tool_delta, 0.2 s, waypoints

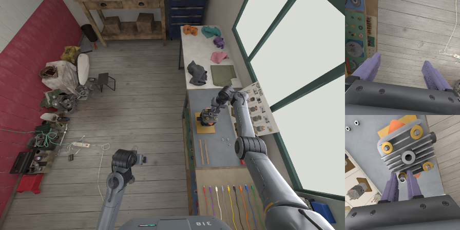R 318 781 392, 0 100 0, -98 0 22, 22. L -203 719 26, 0 100 0, -100 0 -3, 94. Base. Head -2 66. Camera 1008, 0 92 40, 100 0 0

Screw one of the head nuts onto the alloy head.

R500500500499500446500 L500500500 B500500500
